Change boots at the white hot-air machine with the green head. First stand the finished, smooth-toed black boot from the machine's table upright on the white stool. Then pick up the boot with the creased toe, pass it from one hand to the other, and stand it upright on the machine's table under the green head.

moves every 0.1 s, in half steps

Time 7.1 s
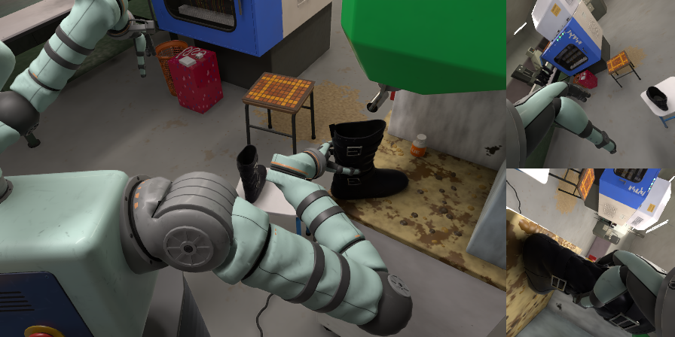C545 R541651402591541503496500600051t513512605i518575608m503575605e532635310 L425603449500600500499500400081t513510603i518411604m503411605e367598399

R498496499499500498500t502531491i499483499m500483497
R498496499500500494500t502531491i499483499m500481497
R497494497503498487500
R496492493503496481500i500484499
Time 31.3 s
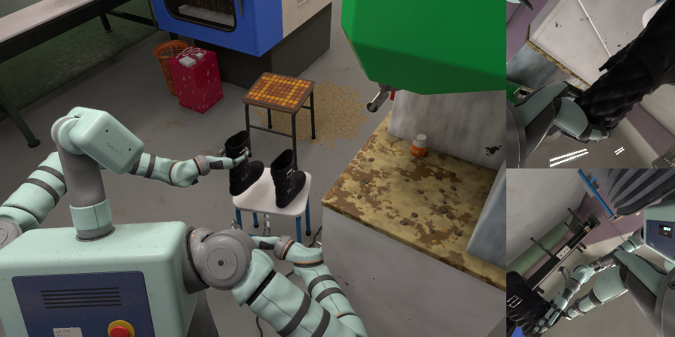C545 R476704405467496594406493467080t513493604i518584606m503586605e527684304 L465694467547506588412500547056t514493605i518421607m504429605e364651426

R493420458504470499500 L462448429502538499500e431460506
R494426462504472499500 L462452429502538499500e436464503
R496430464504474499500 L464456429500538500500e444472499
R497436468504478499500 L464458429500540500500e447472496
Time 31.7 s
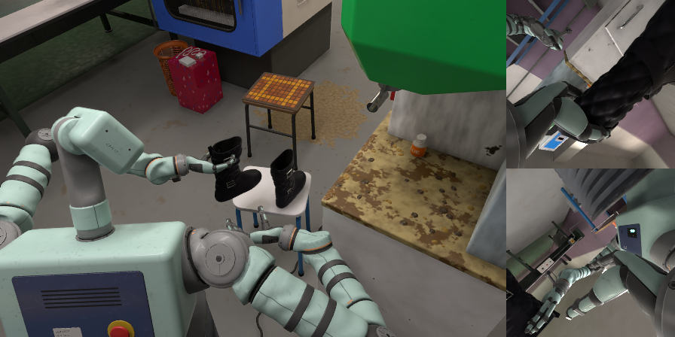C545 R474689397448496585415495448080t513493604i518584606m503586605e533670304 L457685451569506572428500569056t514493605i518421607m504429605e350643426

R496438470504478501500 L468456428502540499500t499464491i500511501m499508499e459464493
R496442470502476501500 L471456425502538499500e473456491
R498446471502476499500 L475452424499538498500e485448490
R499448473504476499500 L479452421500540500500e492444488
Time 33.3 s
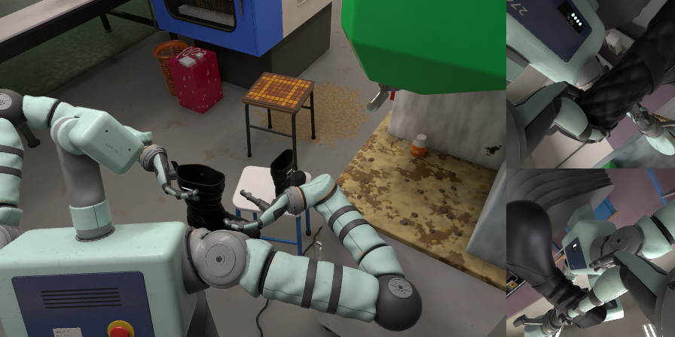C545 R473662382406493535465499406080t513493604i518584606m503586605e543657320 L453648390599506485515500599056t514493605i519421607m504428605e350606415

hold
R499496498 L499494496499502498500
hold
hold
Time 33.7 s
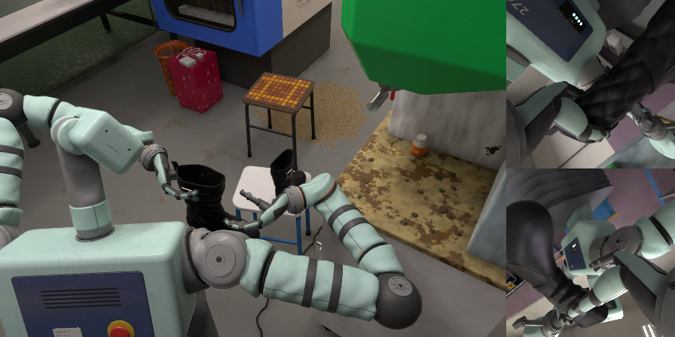C545 R473662382406493534466499406080t513493604i518584606m503586605e543657321 L453647389599506484516500599056t514493605i519421607m504428605e351605415

hold
hold
R497496497 Li499509501
L499498498
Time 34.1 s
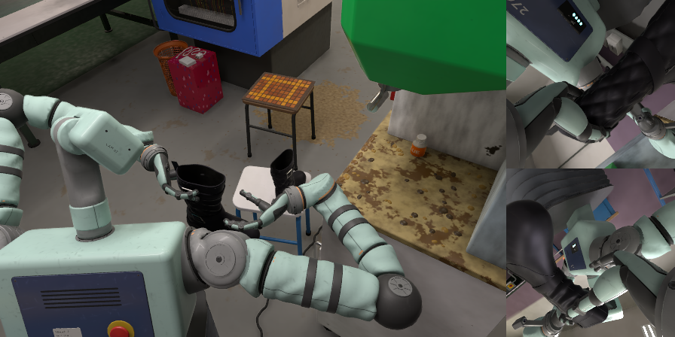C545 R473662382406493534466499406080t513493604i518584606m503586605e543657320 L453647389599506484516500599056t514493605i519421607m504428605e351606415

hold
hold
hold
R488496501
R475496507502502499500
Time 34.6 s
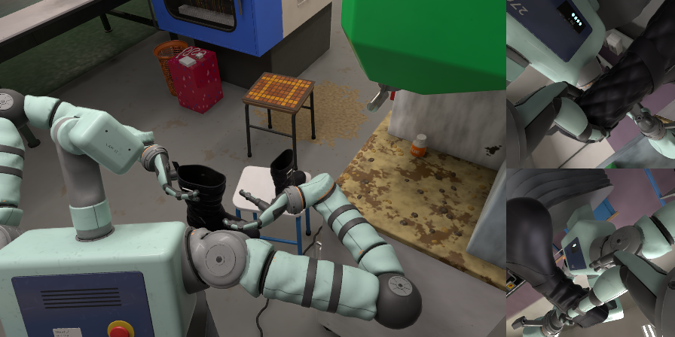C545 R472662382406493534466499406080t513493604i518584606m503586605e543657321 L453647389599506484516500599056t514493605i518421607m504428605e351606415

R456496514502502501500
R441494518501502504500
R441494520501504502500e511480557
R448494516e509474556
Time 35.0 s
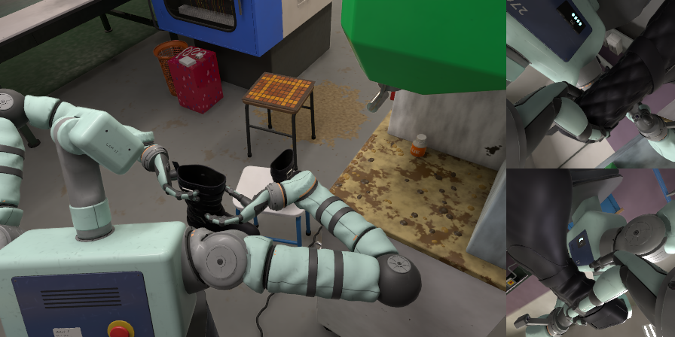C545 R461662387407491535464499407080t513493604i518584606m503586605e546654331 L453648389599506484516500599056t514493605i518421607m504428605e351606415

R463494510
R478494504
R490494501
hold
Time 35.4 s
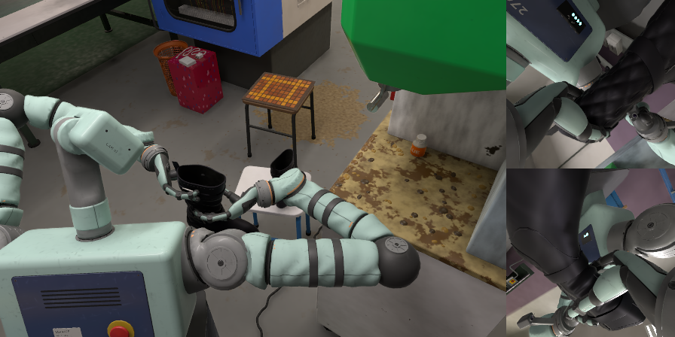C545 R456661389407491536464500407080t513493604i518584606m503586605e546652336 L453647389599506484516500599056t514493605i518421607m504428605e351606415

hold
Rt500504500i500501499m500497500
Rt500506500i500499499m500495500
Ri500499499m500495500
Rt500505500i500501499m500495500
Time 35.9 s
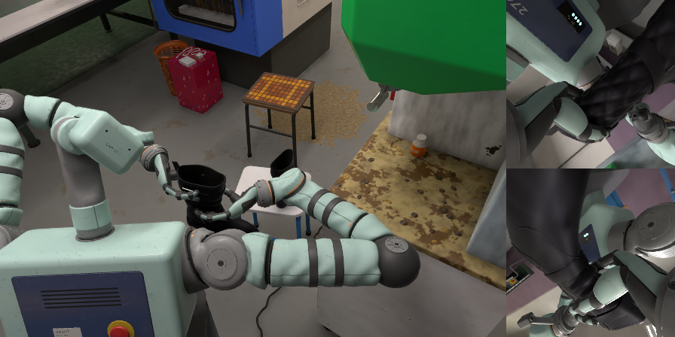C545 R456661389407491536464500407071t513498604i517580607m504582605e546652336 L453647389599506484516500599056t514493605i518421607m504428605e351606415

Rt500505500m500495500
Rt500506500i500503498m500495500
Rt500505500i500508498m500495500
Rt500505500m500495500
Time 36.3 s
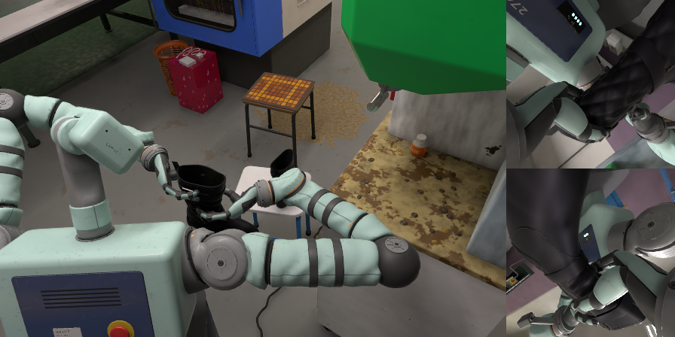C545 R456661389407491536464500407062t513504604i517580607m504576605e546652336 L453647389599506484516500599056t514493605i518421607m504428605e351606415

Rt500505500m500495500
Rt500505500m500495500
Rt500505500m500495500
Rt500499500m500498500
Rt500512499i500492502m500496499
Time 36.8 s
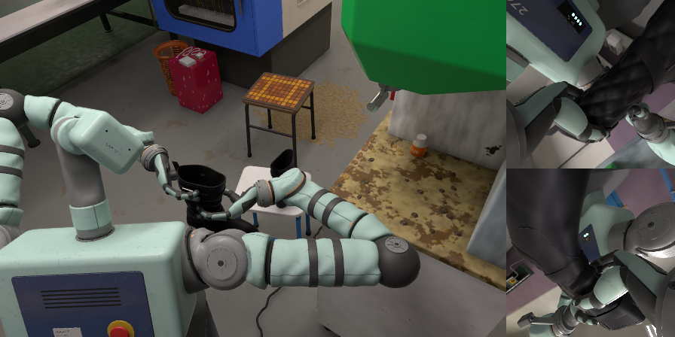C545 R456661389407491536464500407059t513508604i517587605m504571605e546652336 L453647389599506484516500599056t514493605i518421607m504428605e351606415

Rt501525496i500483503m500492498
Rt503535492i500476503m500488498
Rt502531492m500487498
Rt501530491i500485499m500481496 Lt498465492m500508500
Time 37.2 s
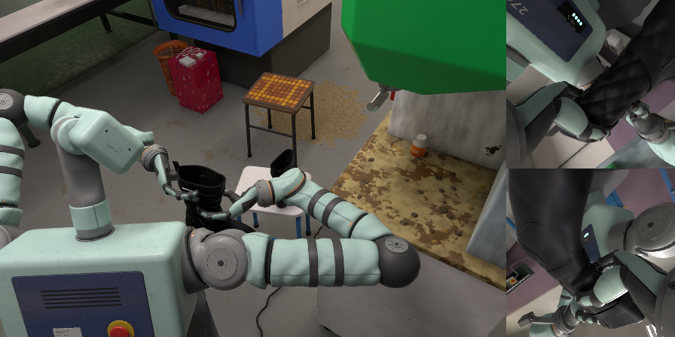C545 R456661389407491536464500407047t514514604i518574608m503573605e546652337 L453647389599506484516500599055t515492605i518420607m504428605e351606415

Rt501530491i499485499
hold
Rm501481496 Lt498474495i500508501m500507499
Lt499491500i500503501m500503500
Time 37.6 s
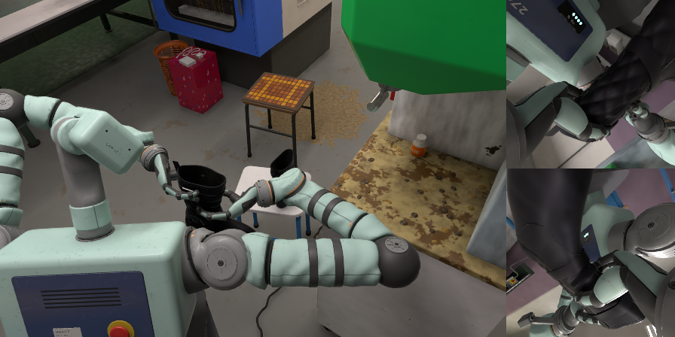C545 R456661389407491536464500407047t514513605i517573607m503572605e546652336 L453647389599506484516500599056t515492605i518420607m504428606e351606415

Lt500501500i500499500m500499500
Lt500501500i500499500
L498498499t500501500i500498500m500498500
Lt499501500m500497500
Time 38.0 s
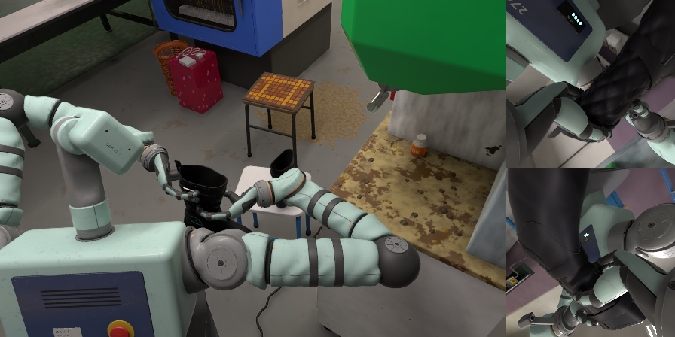C545 R456661389407491536464500407047t516513605i517573607m504572605e546652336 L453647389599505484516500599061t516495605i518418606m504426606e351606415

Rt498531490 Lt499505499i500498499m500494499
Lt498514498i500495498m500489499
Lt498519497i500492498m500486499
Lt498513498i500491497
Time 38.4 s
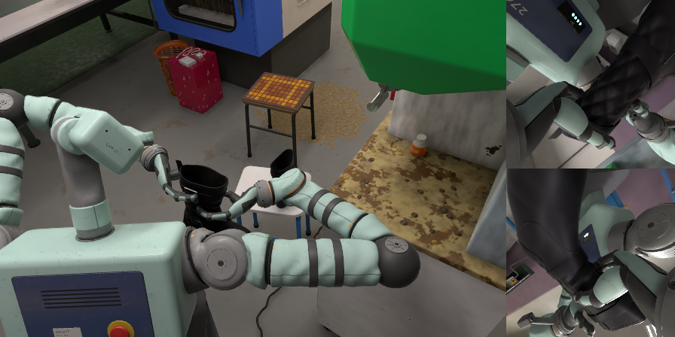C545 R456661389407491536464500407047t515513604i517573607m504572605e546652336 L453647389599505484516500599081t514509603i518415606m504413606e351606415

Lt499505499
Li500496499
Rt497531490i500486499
Li500499500
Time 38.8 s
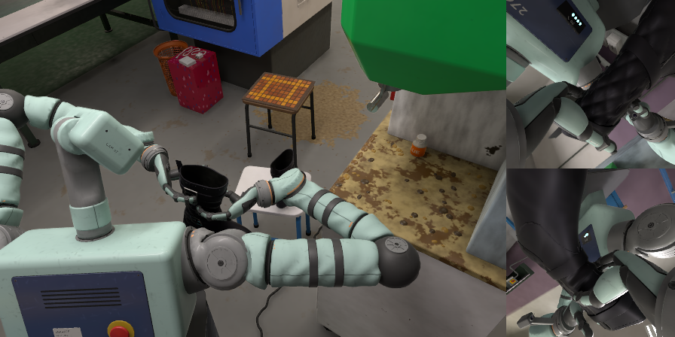C545 R456661389407491536464500407047t515513604i517573607m504573605e546652336 L453648389599505484516500599081t513511603i518411604m504410605e351606415

Lt500499500
hold
hold
hold
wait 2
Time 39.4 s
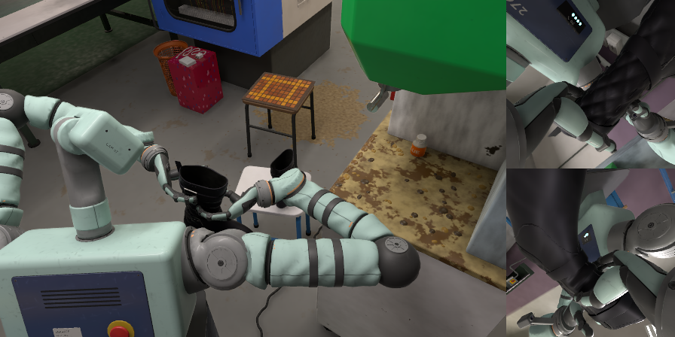C545 R456661389407491536464500407047t514513604i518573607m504573605e546652336 L453648389599505484516500599081t513510603i518412605m504410605e351606415

L497496497
L487496499
R497494497499500498500 L475496501
R497494497498500494500t497531491i500486500 L455494504
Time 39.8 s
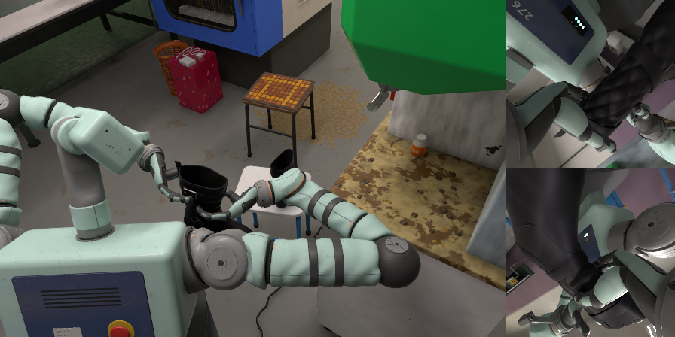C545 R456661389407492536464500407047t514513604i518573607m504573605e546652336 L449647390599505484516500599081t513510603i518412605m504410605e348606414

R498494499499500490500 L436492507
R498494499499500488500 L424492508
R497492497497500488500 L420492509
R497492497497500490500 L430494509
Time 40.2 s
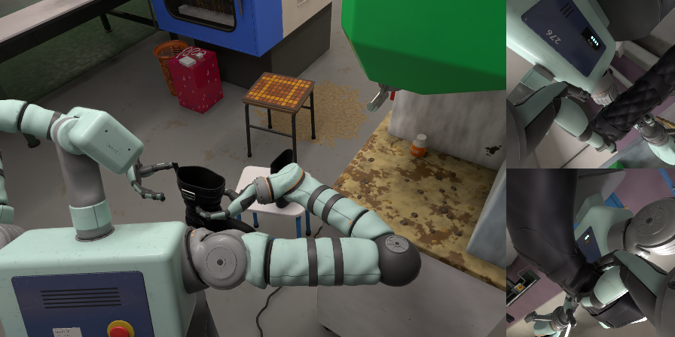C545 R455661389407500536464501407047t512513604i518573607m504573605e546650336 L433646392599505485515500599081t513510603i518412605m504410605e334604411

R499494498498500494500 L444494507
R499496498499500496500 L462496504
L477496500
R499494498499500498500 L489496499
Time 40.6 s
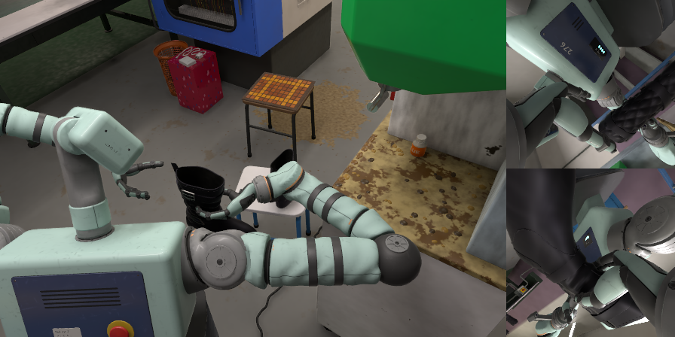C545 R455661389407503536464501407047t512513604i518573607m504573605e546649336 L426646394599505484516500599081t513510603i518412605m504410605e326605408

hold
hold
Rt500532490
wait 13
Rt501532490
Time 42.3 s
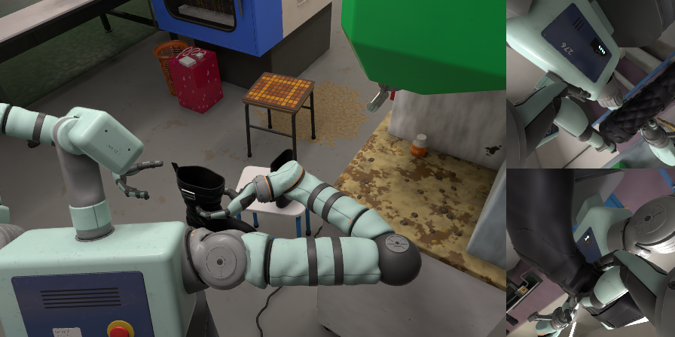C545 R456661389407503536464501407047t512513604i518573607m504573605e546649336 L426646394599505484516500599081t513510603i518412605m504410605e326605407

hold
hold
hold
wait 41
Rt501532490i498486499
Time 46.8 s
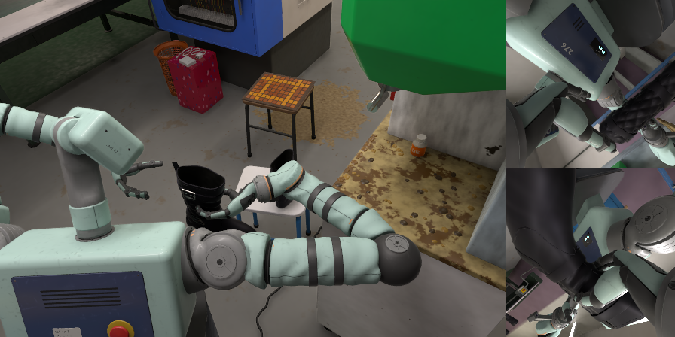C545 R456661389407503536464501407047t513513604i518573607m504573605e546649336 L426646394599505484516500599081t513510603i518412605m504410605e326605407

hold
hold
hold
hold
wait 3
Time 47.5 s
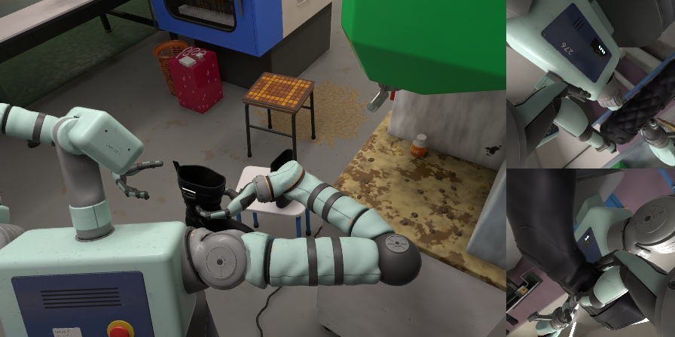C545 R456661389407503536464501407047t514513604i517573607m504573605e546649336 L426646394599505484516500599081t513510603i518412605m504410605e326605407

hold
Rt499532491
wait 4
Rt498532490
hold
hold
hold
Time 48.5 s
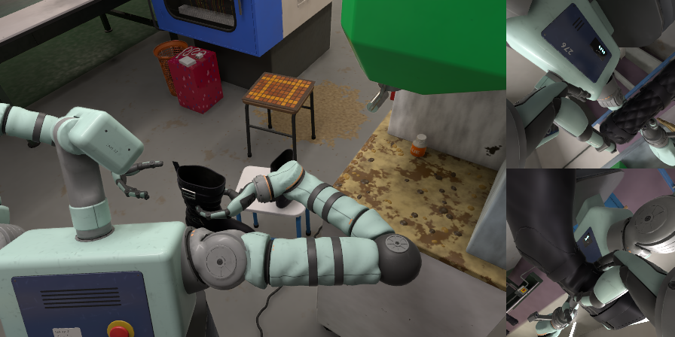C545 R456661389407503536464501407047t514513604i517573607m504573605e546649336 L426646394599505484516500599081t513510603i518412605m504410605e326605407

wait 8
Rt497532490i500486500
hold
hold
hold
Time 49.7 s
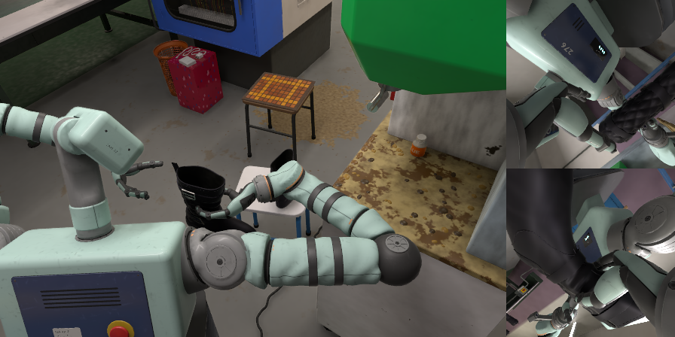C545 R456661389407503536464501407047t512513604i517573607m504573605e546649336 L426646394599505484516500599081t513510603i518412605m504410605e326605407

hold
hold
hold
R507492496500502500500
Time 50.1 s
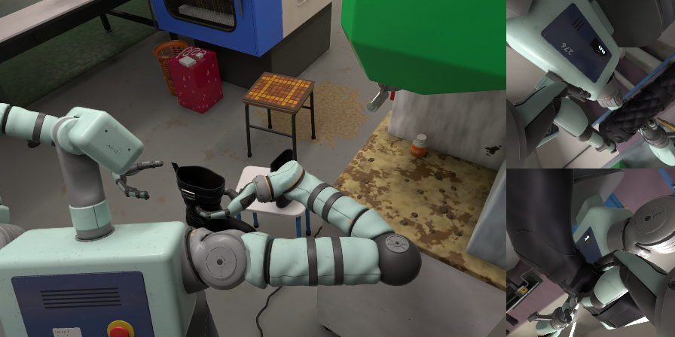C545 R456661389407503536464501407047t512513604i517573607m504573605e546649336 L426646394599505484516500599081t513510603i518412605m504410605e326605407

R519488493500506500500t500531490
R537480490500512500500
R553472488499518498500
R572466483500526500500e474524405
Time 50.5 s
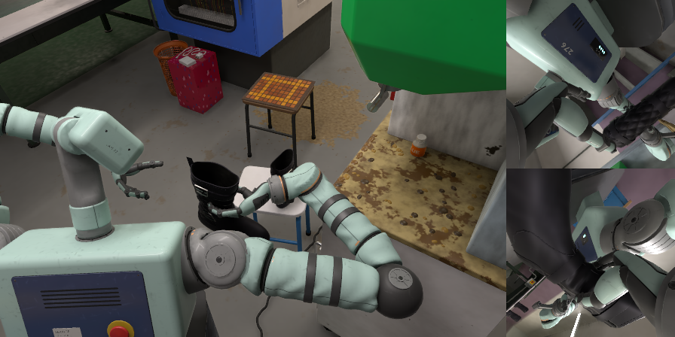C545 R466657387412504547453501412047t512513604i517573607m504573605e544654324 L426646394599505484516500599081t513510603i518412605m504410605e326605407

R588462480498532501500e464522398
R598464480498534501500e459518401
R600466479500536500500e456514415
R599468477500538500500e455506427
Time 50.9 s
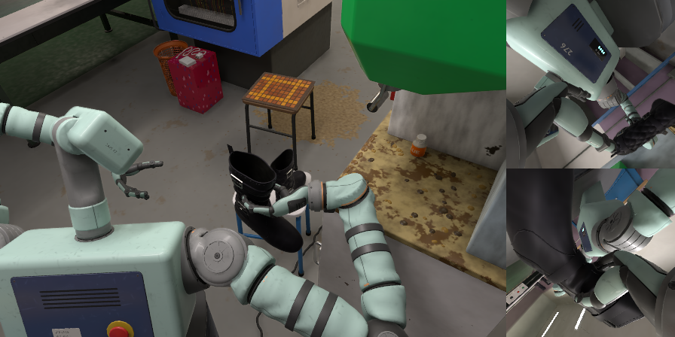C545 R488650383428504569431501428047t512513604i517573607m504573605e535659302 L426646394599505484516500599081t513510603i518412605m504410605e326604408

R598470478501538502500t501531490
R596472480501538502500
R594474481500538500500
R590476482500540500500
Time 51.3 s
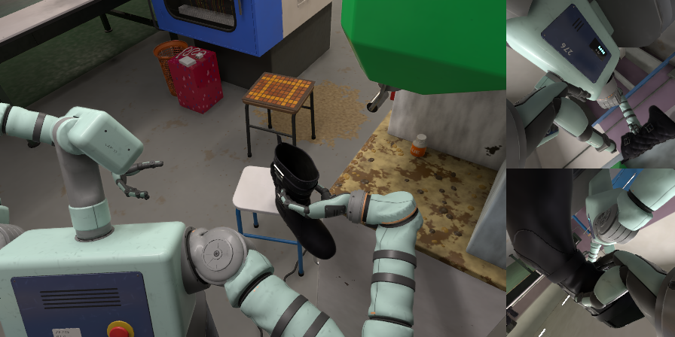C545 R510646380450504587413500450047t512513604i517573607m504573605e526659290 L426646394599505484516500599081t513510603i518412605m504410605e326605408

R586478483500540500500e476486473
R586480487500538500500e482484480
R582480490500538500500e488486487 Le504498501
R577480494500540500500e488488487
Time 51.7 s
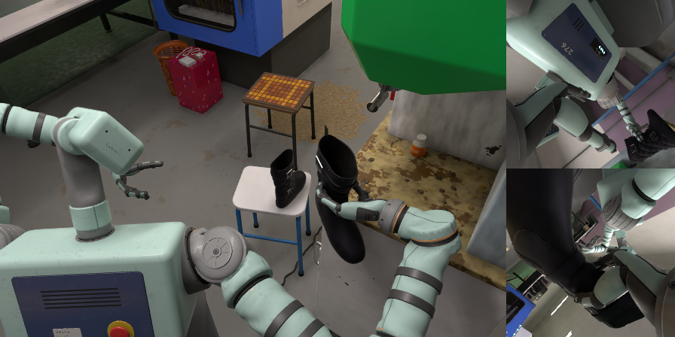C545 R530642378478504597403500478047t512513604i517573607m504573605e521657285 L426646394599505484516500599081t513510603i518412605m504410605e326604407

R574482497502540499500e491486490
R570484500502540499500
R568484504500540500500t501531491
R565486511500540500500
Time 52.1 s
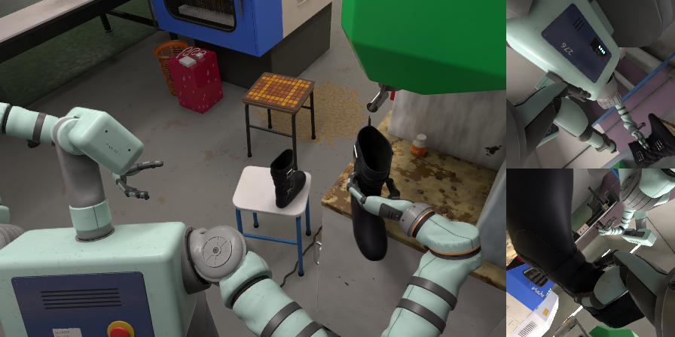C545 R547640378507504600400500507047t513513604i517573607m504573605e519654283 L426646394599505484516500599081t513510603i518412605m504410605e326604407

R567488519500540500500
R570486529500540500500
R571486541500538500500
R567488548500534500500
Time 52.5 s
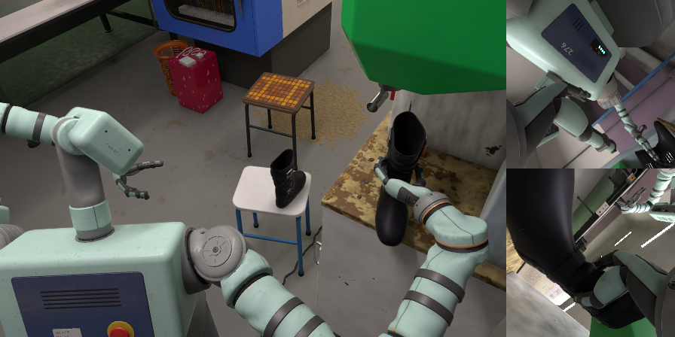C545 R563638386534504594406500534047t513513604i517573607m504573605e521651285 L426646394599505484516500599081t513510603i518412605m504410605e326604407

R559490550500530500500
R546490546500524500500
R533492537502518499500
R521492525502512499500
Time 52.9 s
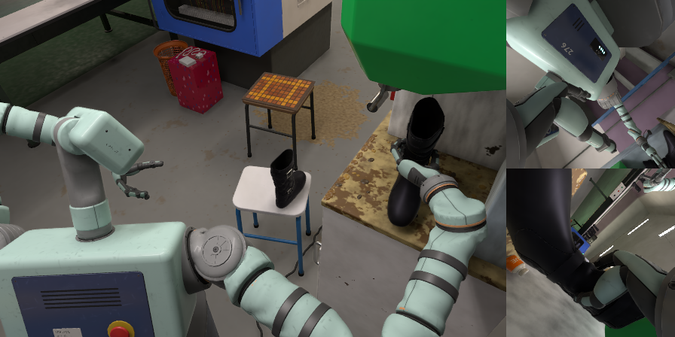C545 R574638395549503587413500549047t513513604i517573607m504573605e527649290 L426646394599505484516500599081t513510603i518412605m504410605e326604407

R512492515500506500500
R504494507
hold
hold
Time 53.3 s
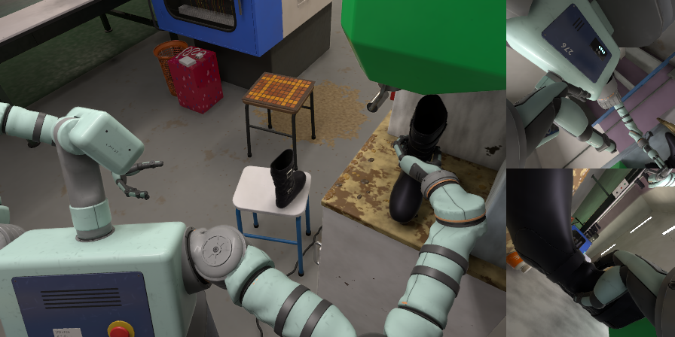C545 R575637397550504586413500550047t513513604i517573607m504573605e528648292 L426646394599505484516500599081t513510603i518412605m504410605e326604407

hold
hold
hold
hold
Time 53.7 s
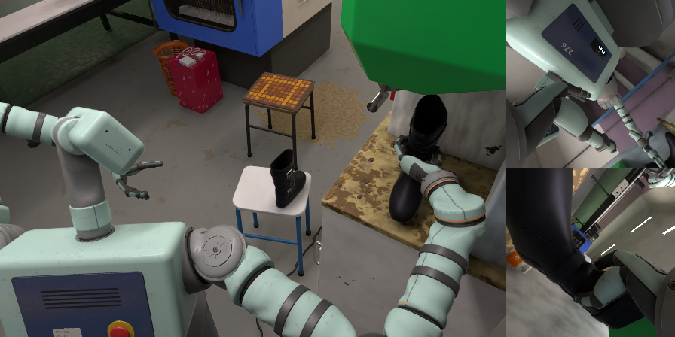C545 R575638397550504586413500550047t513513604i517573607m504573605e528648292 L426646394599505484516500599081t513510603i518412605m504410605e326604407

hold
hold
hold
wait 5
R497500497
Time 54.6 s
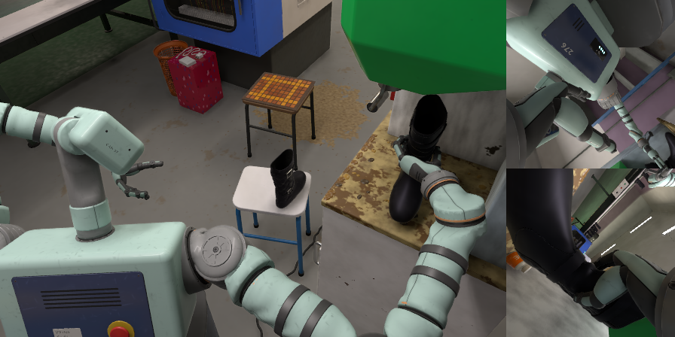C545 R575638397550504586413500550047t513513604i517573607m504573605e528648292 L426646394599505484516500599081t513510603i518412605m504410605e326604407

R497504497
R498506499
R498506499
R498504499
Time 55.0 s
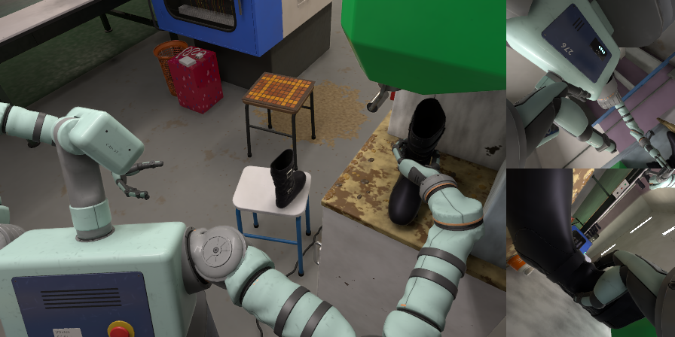C545 R575640397550504586413500550047t513513604i517573607m504573605e528650292 L426646394599505484516500599081t513510603i518412605m504410605e326604407

R498504499
R498504499498502501500
R500504500
R501502502496500501500
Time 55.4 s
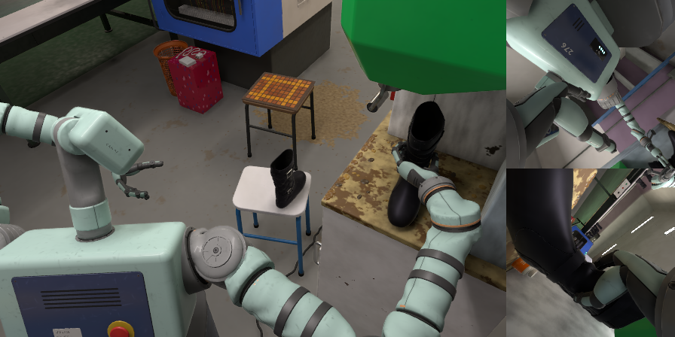C545 R575643397551505586414500551047t513513604i517573607m504573605e528651292 L426646394599505484516500599081t513510603i518412605m504410605e326604407

R501502504494500502500
R499502504493500504500
R500500506493500504500
R502500506494500502500
